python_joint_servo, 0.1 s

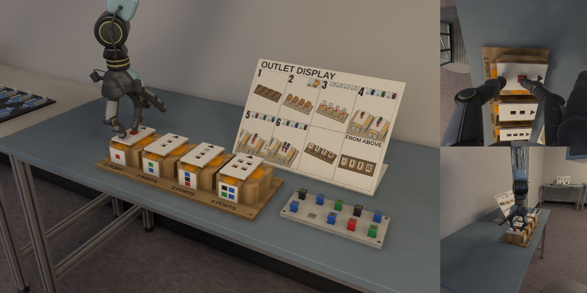R joints 9 72 20 128 41 -28 -54, 465 95 108, 7 1 -100, 97 22 7, 28, tips 0 -27 176, 30 125 157, 0 24 178, -30 124 157. Torso joints 852. Camera -120 -791 577, 66 60 -46, 68 -74 1
arm.servo_j([0.153, 1.250, 0.351, 2.225, 0.720, -0.491, -0.945])
arm.gripper.move(0.028)
arm.move_thumb(0.000, -0.027, 0.176)
arm.move_index(0.030, 0.125, 0.157)
arm.move_middle(0.000, 0.024, 0.178)
arm.move_ring(-0.030, 0.124, 0.157)
torso.move(0.852)

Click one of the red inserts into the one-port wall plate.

arm.servo_j([0.163, 1.220, 0.339, 2.230, 0.763, -0.453, -0.933])
arm.gripper.move(0.031)
arm.move_middle(0.000, 0.027, 0.181)
